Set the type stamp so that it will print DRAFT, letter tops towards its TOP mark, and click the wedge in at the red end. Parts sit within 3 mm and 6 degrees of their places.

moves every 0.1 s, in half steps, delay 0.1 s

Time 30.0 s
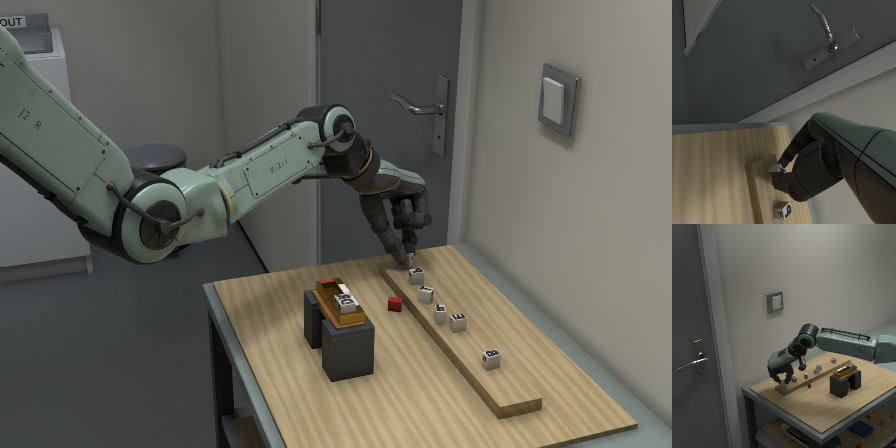C525 R528656558530593478561499579001t520543648i521571650m508554576r486551567e443603476

R504502504499556499500
R503504503499544499500
R500502503499524499500
R499502499t501504499i501496499
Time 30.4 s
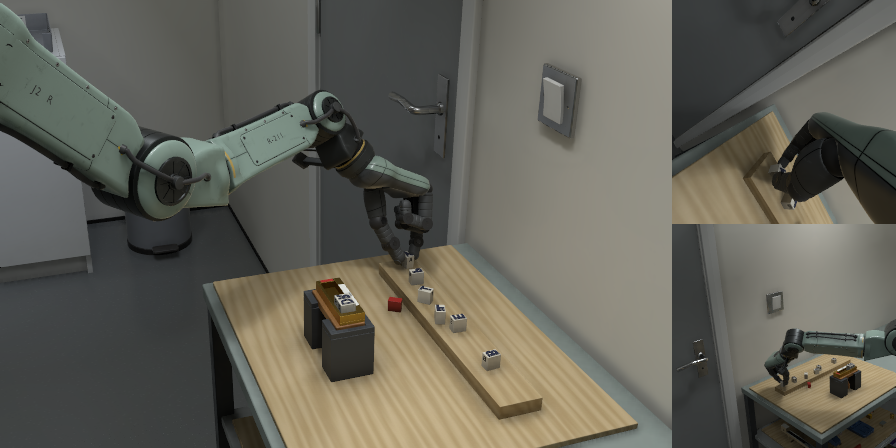C525 R529657558519593468587499550001t520543648i521571650m508554576r486551567e445594486

R499500499500502500500t500499500i500501500
hold
Rt500499500
Ri500501500
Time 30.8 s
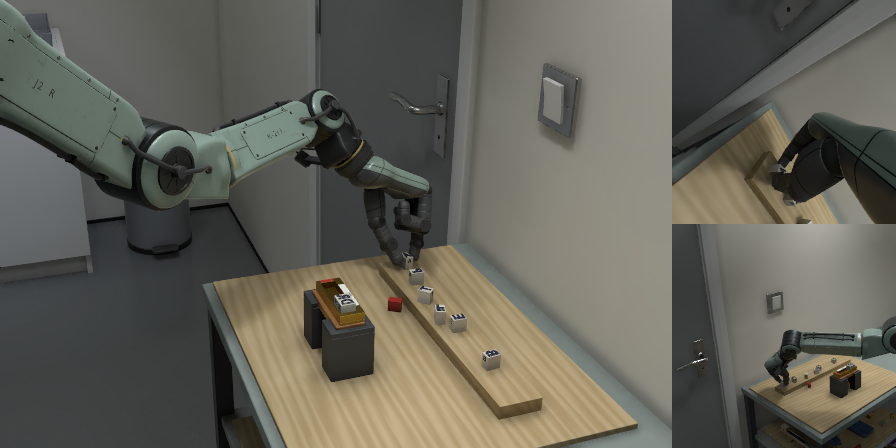C525 R528657558518593467589499546003t519541649i521573650m508554576r486551567e446593488

Rt500499500
Rt500496500i499504500
hold
Rt500496500m500498503r500499504
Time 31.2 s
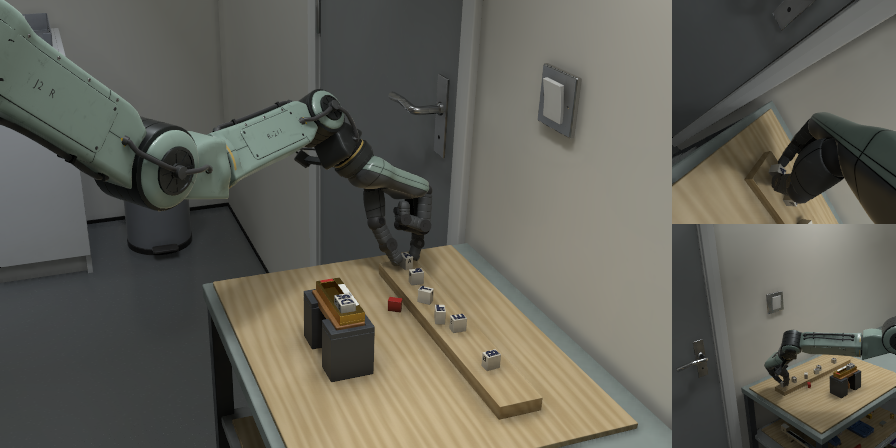C525 R528657558518593467589499547005t519540649i521574650m508554576r486551567e446593488

Rm500499504r500499506
R500498500t500498500m500499509r500499507
Rm500501506r500499507
R500494500500492500500m500500504r500499506
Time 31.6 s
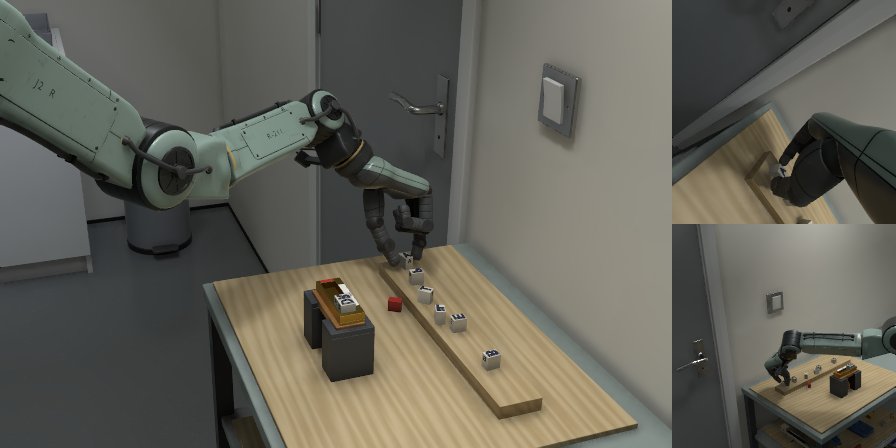C525 R528657558518593467589499547010t519536649i521577650m508553580r487550573e446593488

R499490499500478500500m500500503r500499504
R496490496501464499500r500499502
R496488493503450497500m499500503r500499501
R495490491503442497500t501497500i500503500m499500503
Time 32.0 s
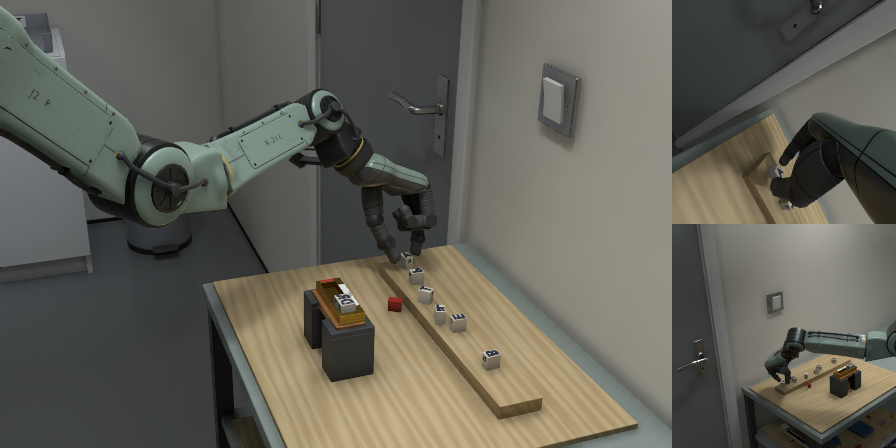C525 R528655558523593470580499560010t519535649i521577650m508553586r487549579e444598483

R496490493503444497500
R497490494503446500500t500498500m500500502
R497490494503446500500
R499492493503446500500
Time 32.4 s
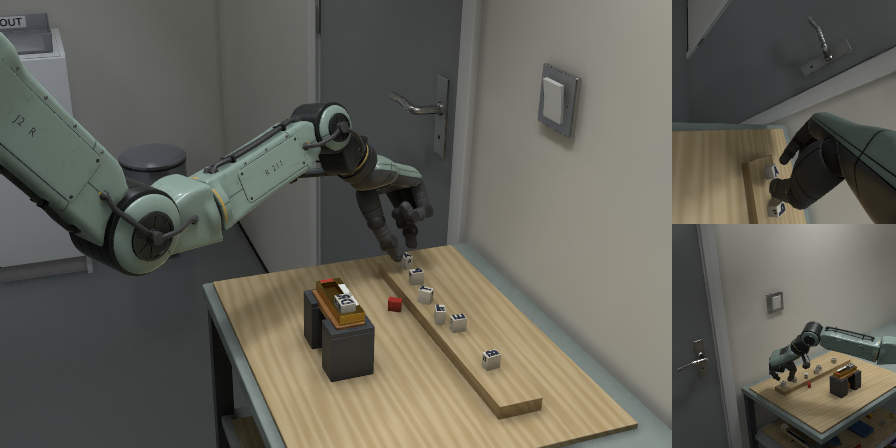C525 R528653557535592484548497587014t520533649i521579650m508553589r487548579e442607471

R499490493504446502500
R499490493504444502500
R500492492504444502500
R502490493504442502500
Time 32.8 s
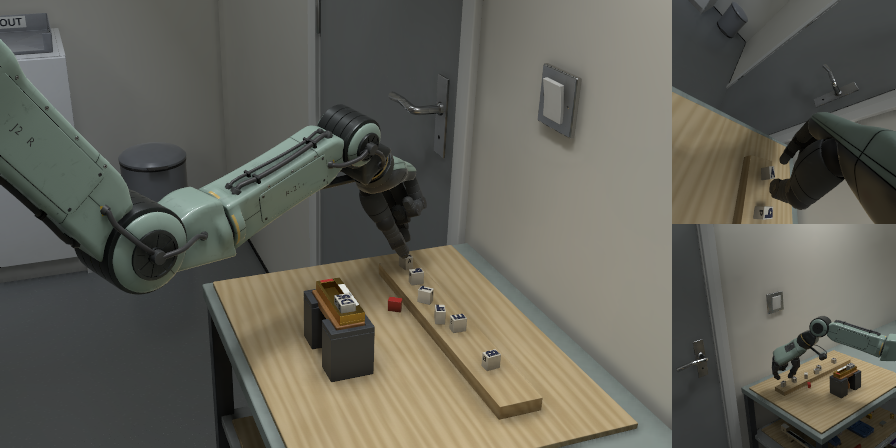C525 R527651556539592499514495599014t519533649i521580650m508553590r487548579e446608465

R502488493506440503500
R503488494504442504500
R503492494503458503500
R503496497501476501500
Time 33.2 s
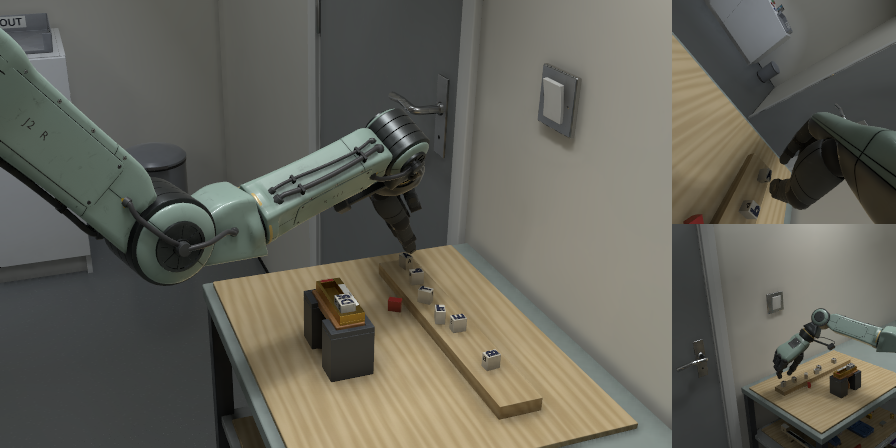C525 R527648556533592521466491593014t519533649i521580650m508553590r487548579e455603464

R499500499500490503500
hold
hold
hold
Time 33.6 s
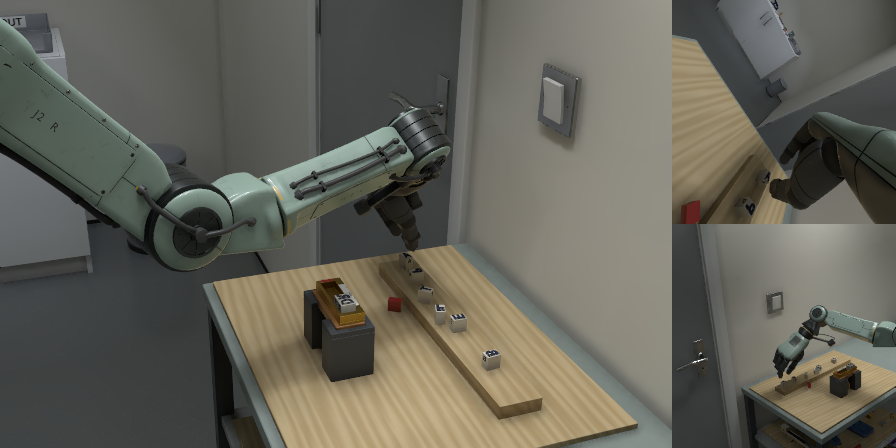C525 R527648555530592525456490589014t519533649i521580650m508553590r487548579e459600465

hold
R500500503497500500500
R501502504494500497500
R502512509490500495500
R504524510487500495500
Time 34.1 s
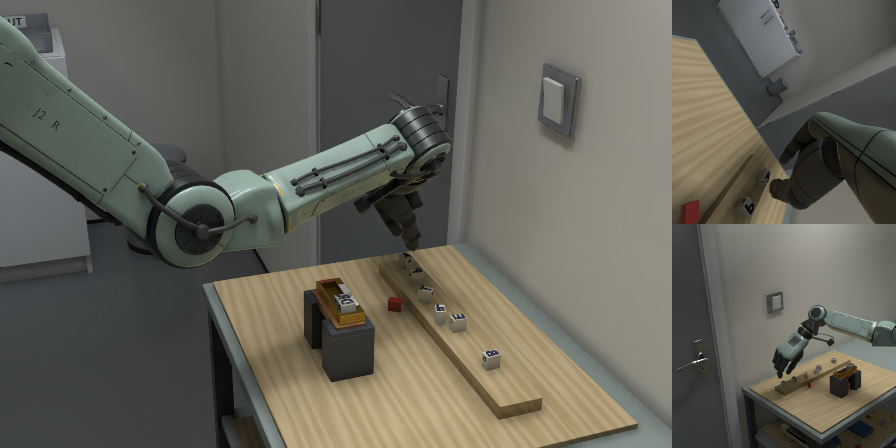C525 R527648556531592523456492589014t519533649i521580650m508553590r487548579e459600466

R502532509490500495500
R501536504t500502500i500499500
R500528500499500499500t500505500i500496500
R500514500t500505500i500496500
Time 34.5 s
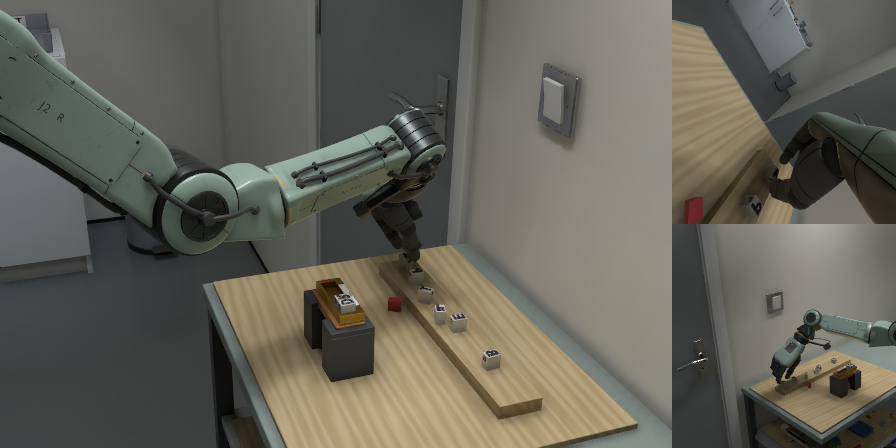C525 R528655557533593517456500590014t519533649i521580650m508553590r487548579e460598469

Rt500504500i500495500
R500502500t500504500i500495500
Rt500502499i500497499
Rt501506498i501495498m500500497r500500498
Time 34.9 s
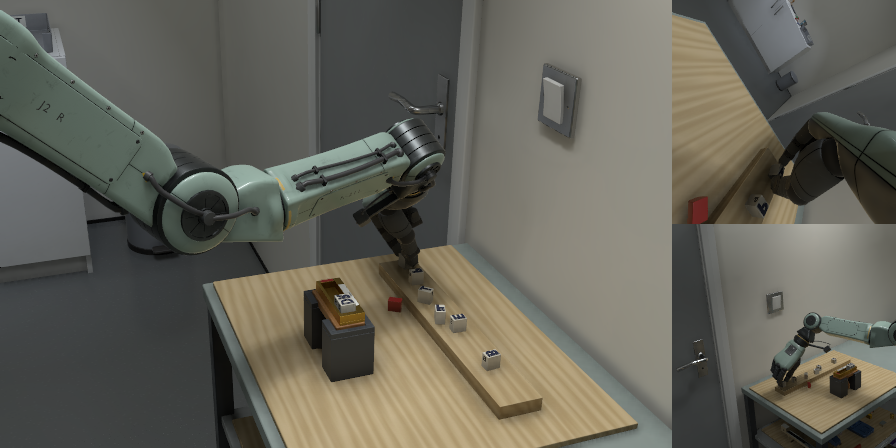C525 R528657557534593517456500590007t520538649i521575650m508553590r487548579e460597469

Rt501509497i502491497m500500496r500500496
Ri501492498
Rm500500496r500500496
Rm500500496r500500497
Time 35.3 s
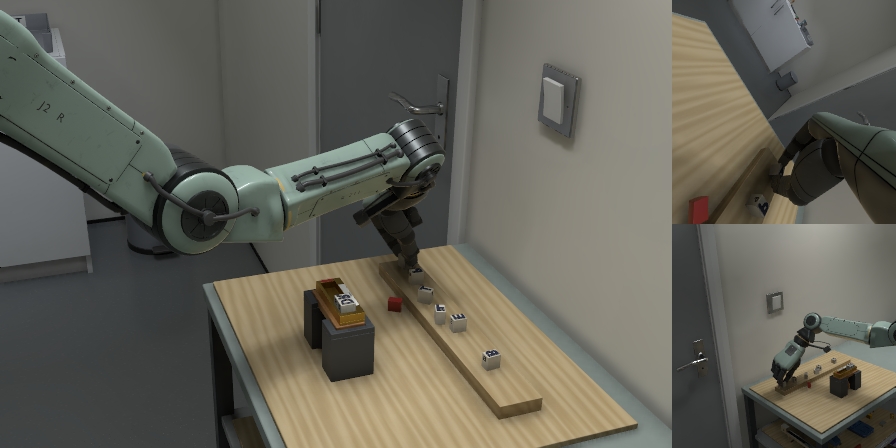C525 R528657557534593517456500590005t520539648i521574650m508553586r487548576e460598469

Rm500500496r500500497
R500496500m500500496r500501497
R497490497500502500500
R494478487501512501500m500500496r500501497
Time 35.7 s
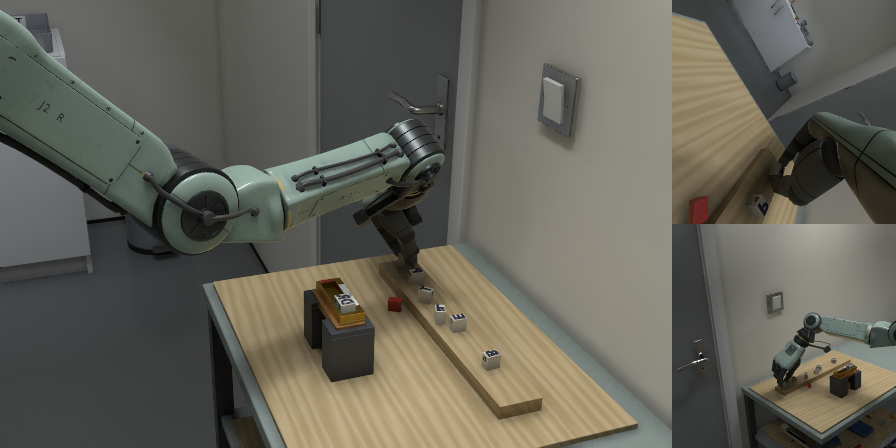C525 R528657557534593517456500590005t520539648i521574650m508553581r487549572e459598469

R487470474504524502500
R482468462506532500500m500501497r500501497
R479472457506538500500
R478476455507540502500
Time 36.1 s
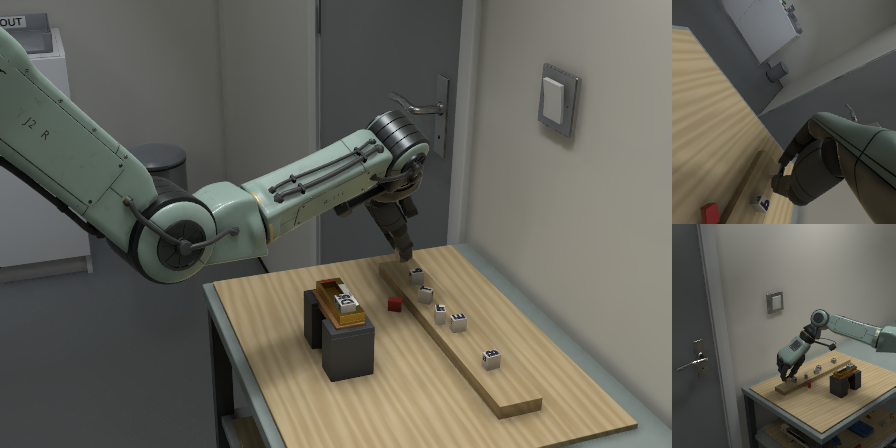C525 R526652553535593514467498594005t520539648i521574650m508553578r487550569e452605463

R475476452507546502500m500500499r500502499
R473472443506552500500
R469466439507556499500
R468464432509562498500
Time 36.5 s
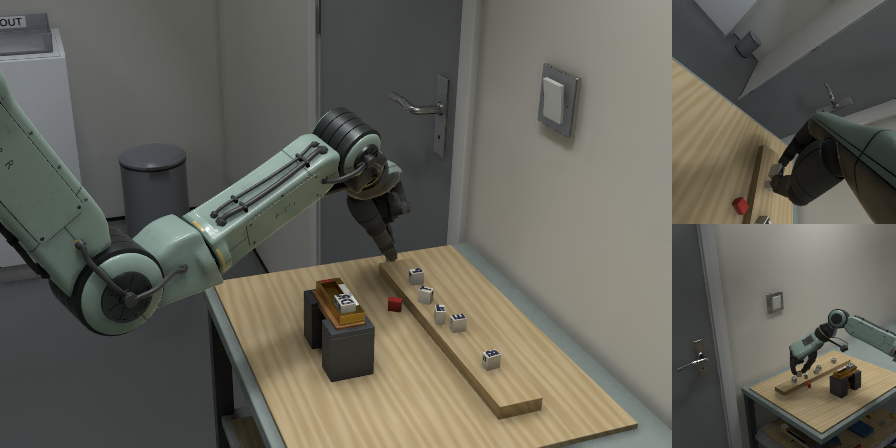C525 R521646542537592507499492600005t520539648i521574650m508554576r487551567e438616454

R465464429510566496500
R467466428509568495500
R467470428507568493500
R467482428507568493500
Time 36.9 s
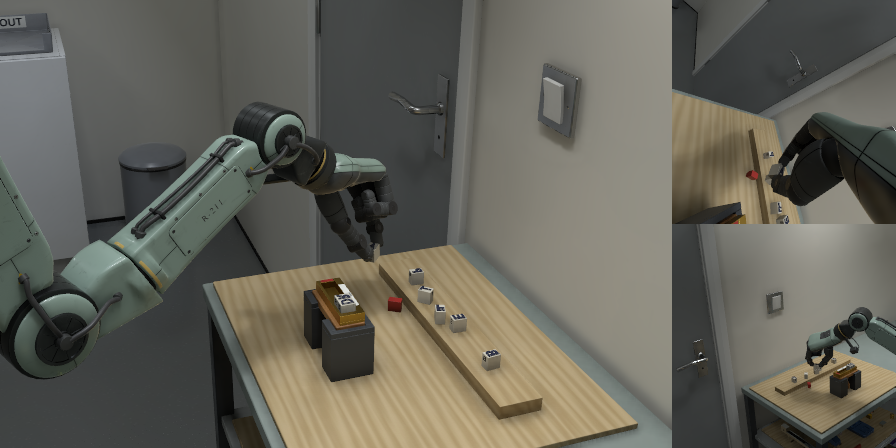C525 R514638527540592496544485588005t520539648i521574650m508554576r487552567e423622444

R465492429506568492500
R467498430503566492500
R471500435502562490500
R480500451499546493500
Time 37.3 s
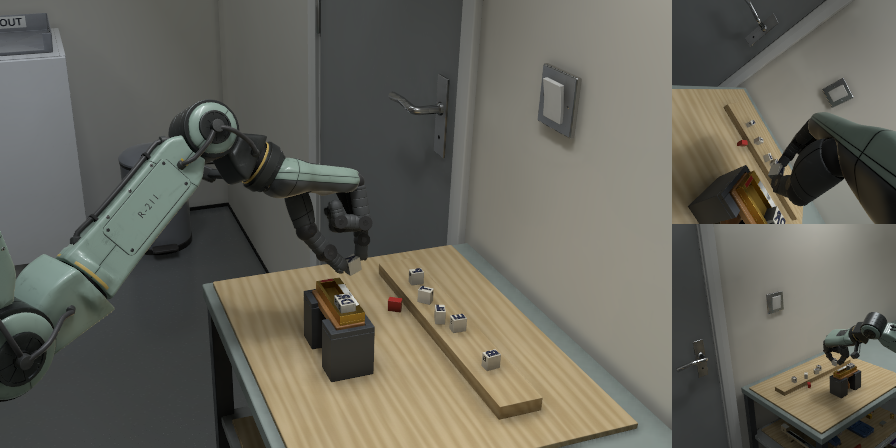C525 R505634508538590480583476550005t520539648i521574650m508554576r487552567e413624438

R489500473499528496500
R495500488499514499500
hold
hold
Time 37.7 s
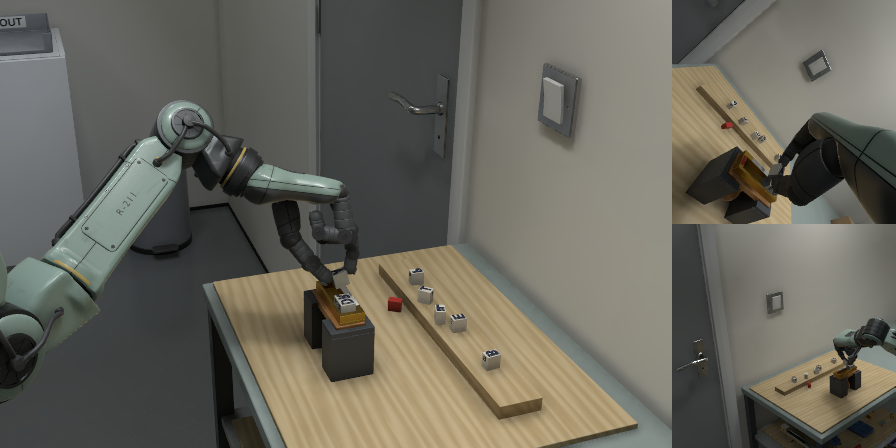C525 R502634501536589473591472529005t520539648i521574650m508554576r487552567e412625437

hold
hold
R500508500500500497500
R497516500
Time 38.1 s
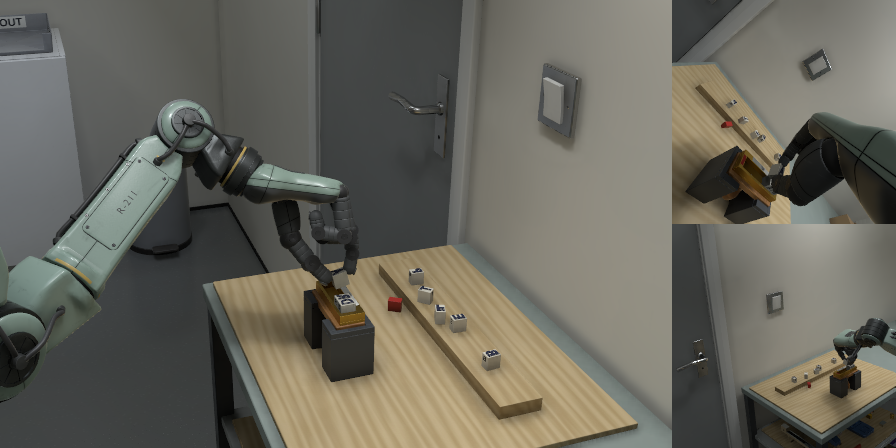C525 R502634501536589472592472528005t520539648i521574650m508554576r487552567e412624438

R496518498
R497518500
R500516500
R499510499
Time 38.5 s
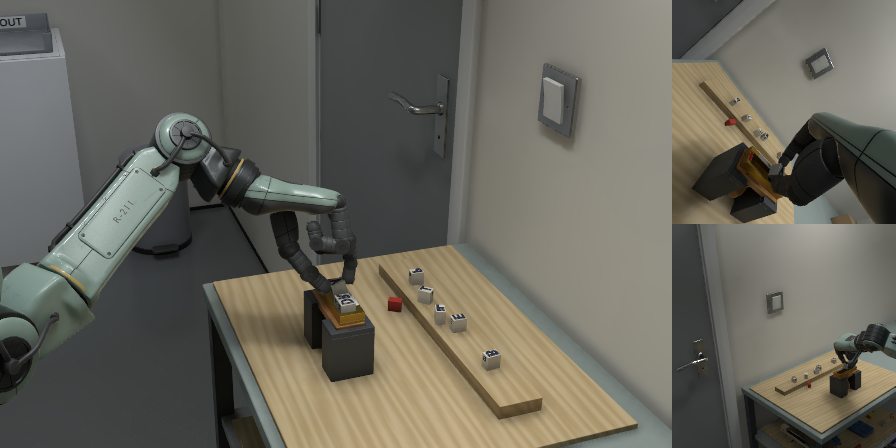C525 R501638501537589472591471528005t520539648i521574650m508554576r487552567e411625436

R496504498500498503500
R494502500498498507500
R500504500497500514500
R506506500493500520500
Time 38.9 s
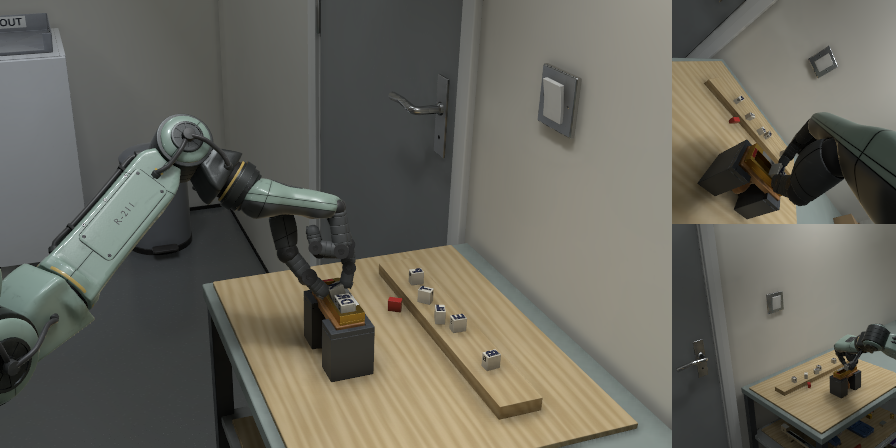C525 R500639501534590471592474529005t520540648i521575650m508554576r487552567e411625435

R508508500492500524500
R508506500493500522500
R507504499495502515500t500506499i501490497
R504502496
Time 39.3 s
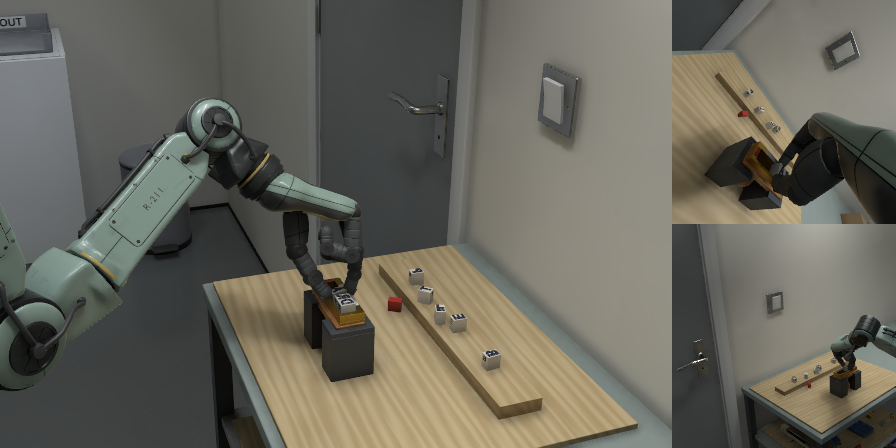C525 R502641501520592467595490530005t520540648i521575650m508554576r487552567e416624442

R503500497500500503500
hold
R500500500
hold
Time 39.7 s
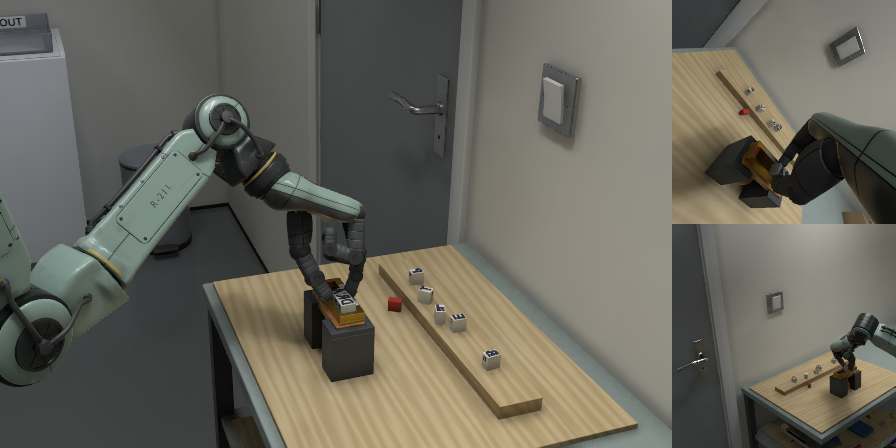C525 R502641500518593467595493530006t520539648i521574650m508554576r487552567e417623443

Rt501506498i501494498
Rt500502499i500498499
Rt500499500i500501500
hold
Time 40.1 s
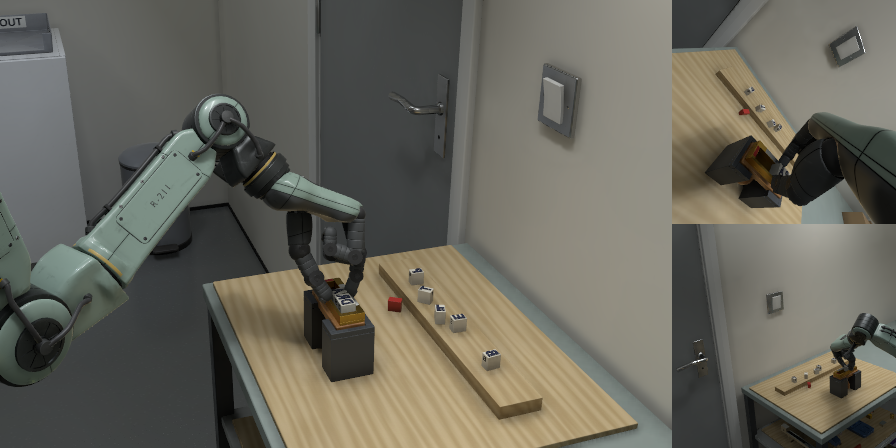C525 R502641500518593467595492530006t520539648i521575649m508554576r487552567e417623443

Rt500499500i500501500
Rt500499500
Rt500497500i499503500
Rt500497500i499503500
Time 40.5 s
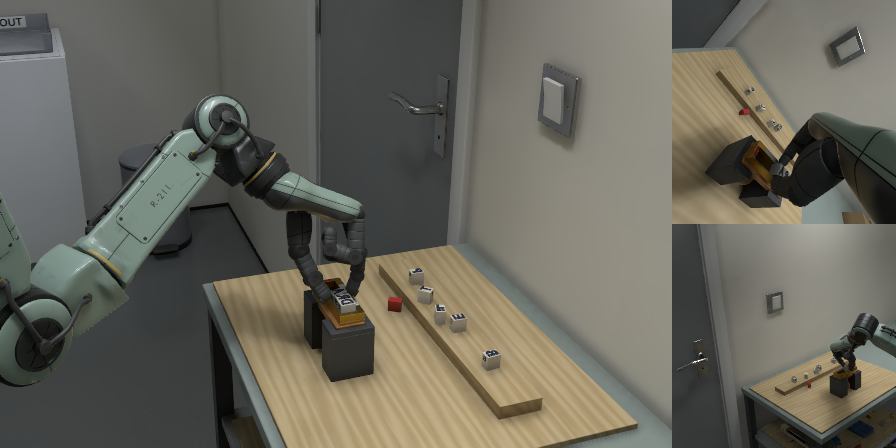C525 R502641500518593467595493530008t519537648i521576650m508554576r487552567e417623443

Rt500497500m500500502r500499503
Rt500498500i500501500m500496505r500498506
Rt500498500m500500507r500499506
R500496500m500500505r500499507
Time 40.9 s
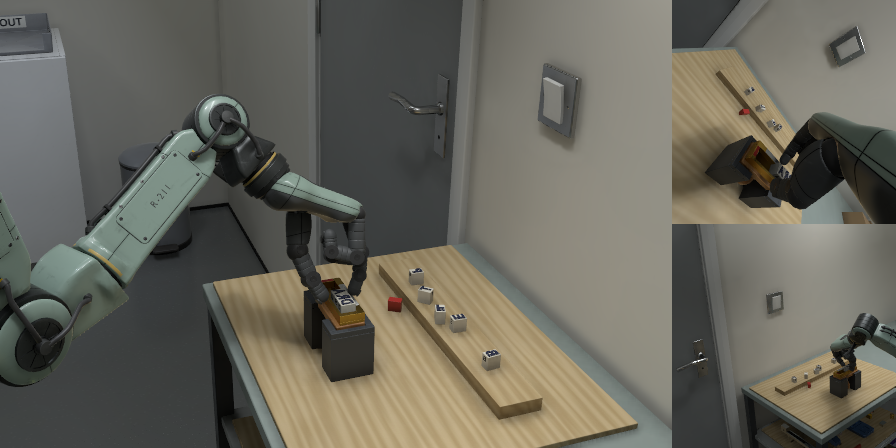C525 R502641500518593467595493530013t519534648i520579650m508553578r487551570e417623443

R501490501500502500500m500503506r500499506
R508482503504512502500m500500507r500498505
R517478506508524503500i500501500
R528484510517542504500r500499502
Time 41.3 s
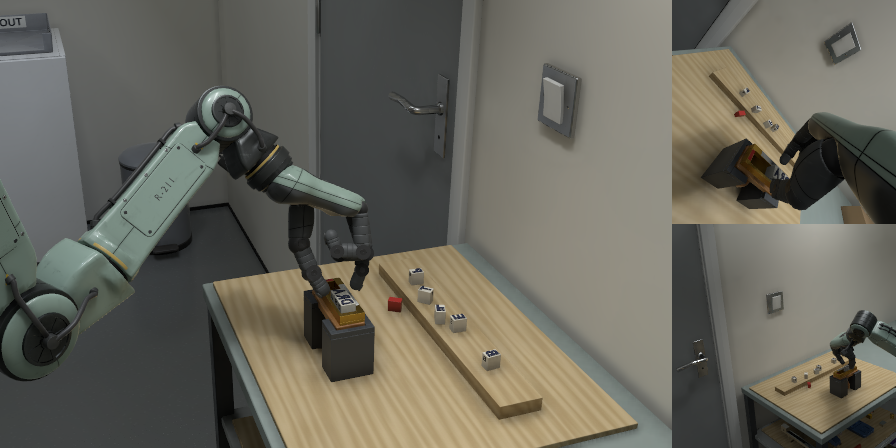C525 R503638501515593468597493523014t519533648i521579650m508553587r487549578e419623445

R535494514524556505500
R539498516527562503500m500500501
R540498515528564499500
R538496515527566494500
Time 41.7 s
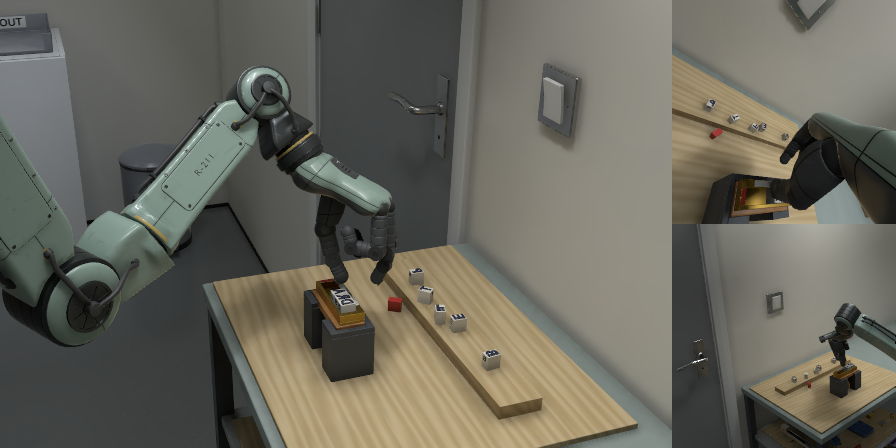C525 R510637504502598482598494480014t519533648i521580650m508552589r487548580e428618455

R535496514524566491500
R533498516525564488500
R532500517523564484500
R532502517521566481500
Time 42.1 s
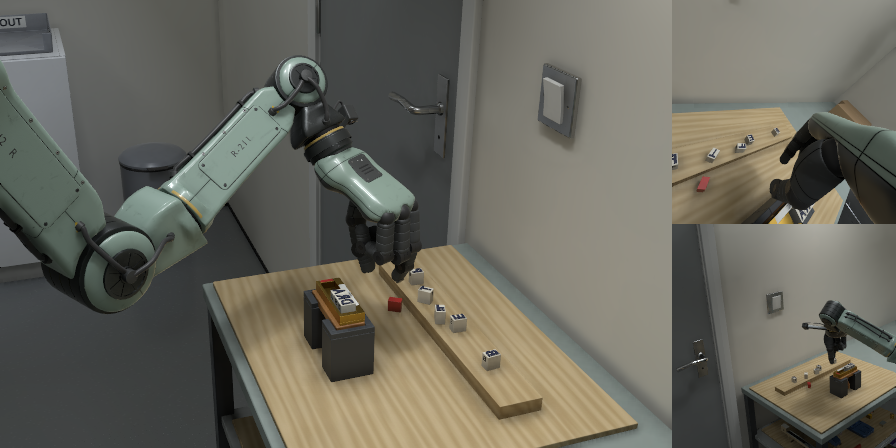C525 R518637508505600500576496435014t519533648i521580650m508552590r487548580e436613463

R530504518519564480500
R527514518517560480500
R525526518512558478500
R522536518508552479500
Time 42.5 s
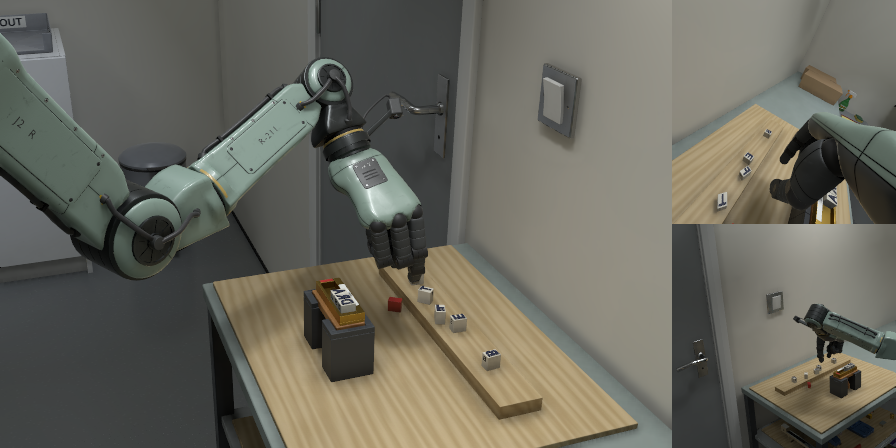C525 R525639512523597507536498407014t519533648i521580650m508552590r487548580e443607471

R520540517506544483500
R519542515505538485500
R515534511503532486500
R510524508502524490500
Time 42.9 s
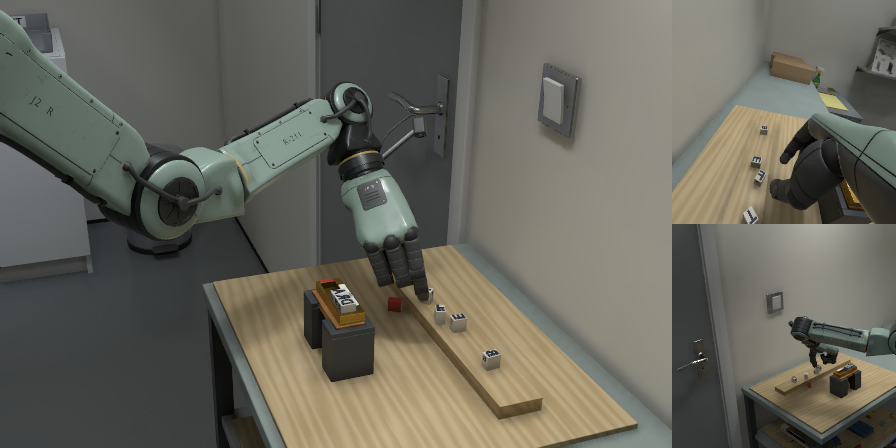C525 R530648516537593500504499400014t519533648i521580650m508552590r487548580e448599479

R505514506503514494500
hold
R500500500500500500500
hold
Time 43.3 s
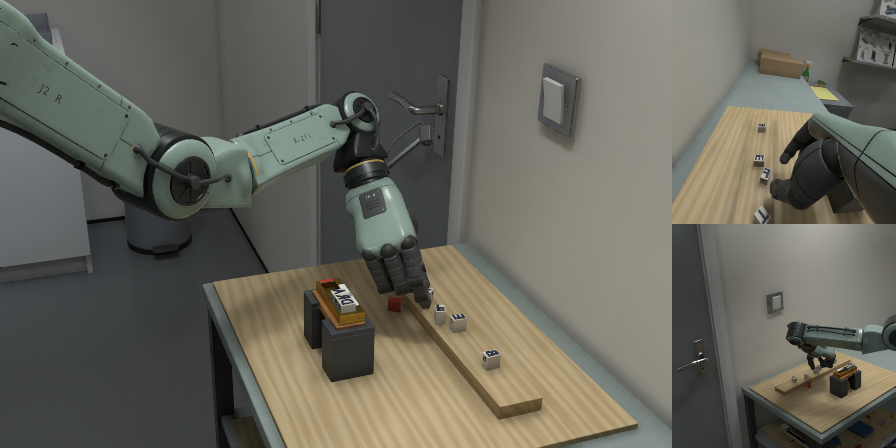C525 R532651516540591498495500400014t519533648i521580650m508552590r487548580e451594483

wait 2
R504500499
R511502498
R523508498
R528516499
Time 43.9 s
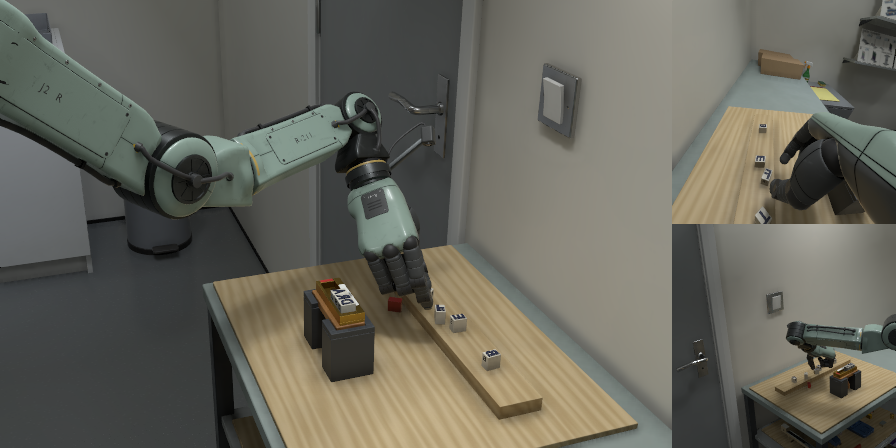C525 R533651516540591498495500400014t519533648i521580650m508552590r487548580e452593483

R523522498
R510524499t500501500
R503518500501500499500t500504500i500496500
R500510500
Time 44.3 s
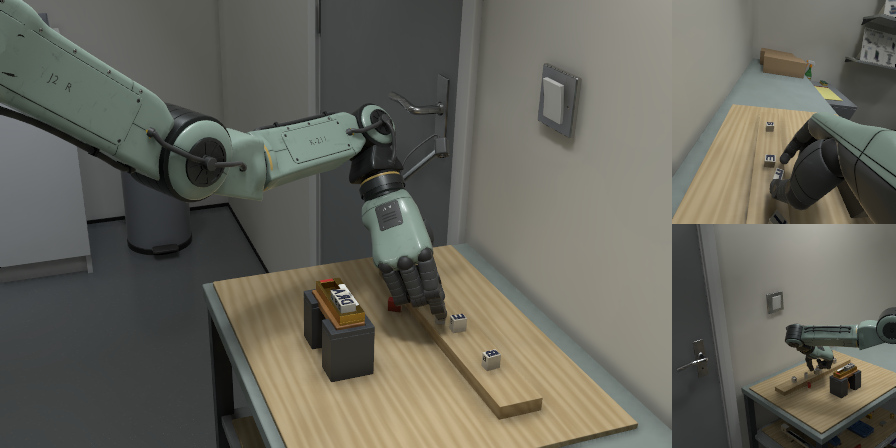C525 R537655516540592497495499400014t519533648i521580650m508552590r487548580e456588485

R500504500t500504500i500496500
Rt500503500i500496500
Rt500503500i500496500
Rt500499500i500499500
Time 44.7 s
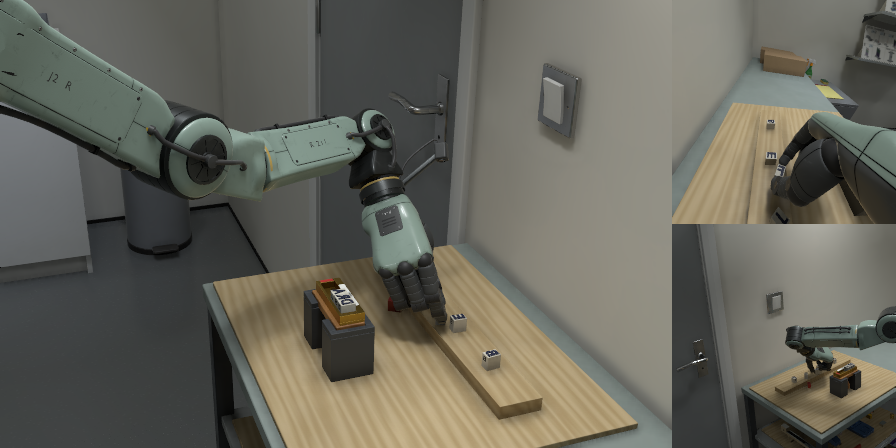C525 R538657516541591498495500400007t519538648i521576650m508552590r487548580e456588485

Rt501503499i501497499m500500499r500500499
Rt501507498i501493498m500499496r500500496
Rt501509498i501492498
Rm500500496r500500496
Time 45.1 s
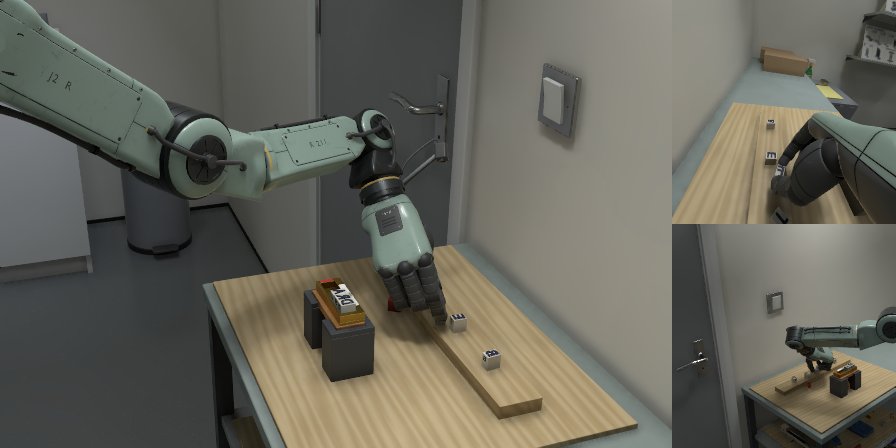C525 R537657516541591498495500400006t520538648i521574650m508552588r487548578e456588485

Rt500509498i501492498m500500496r500500497
R500496500m500500496r500500497
R499492499500498500500t501509498i502491498m500500496r500500497
R494484497497490500500m500500496r500501497
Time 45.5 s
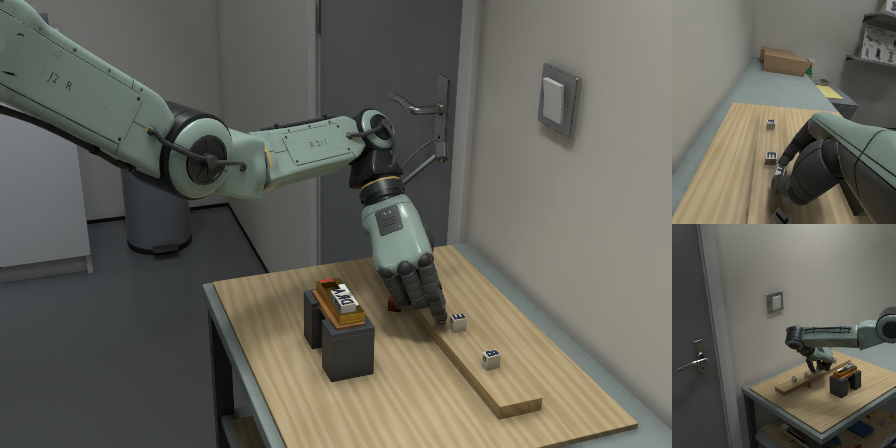C525 R538657516541591498495500400004t519539648i521574650m508552583r487548574e456588485

R487476495497482500500
R482474492497476500500m500500496r500501497
R478478490496470498500
R476482489494466497500
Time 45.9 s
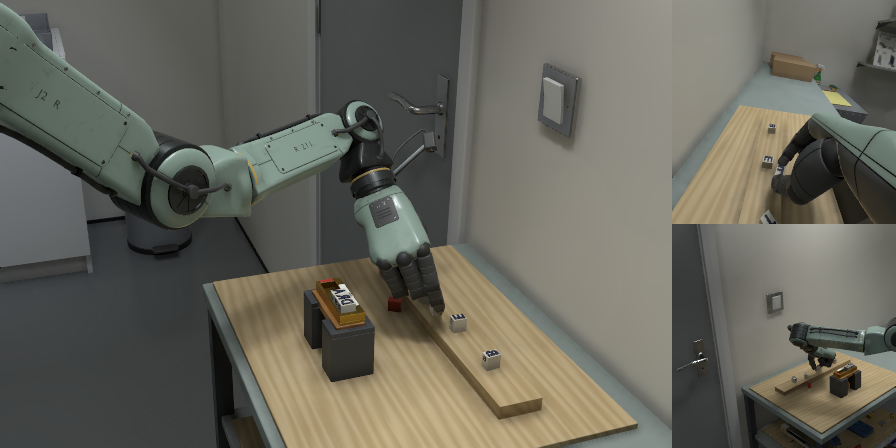C525 R535652515540592502507499400004t519539648i522573650m508552578r487549570e450597479

R476482489494464497500m500502499r500502498
R475480487493460498500
R471476486494456497500
R468476486494454497500
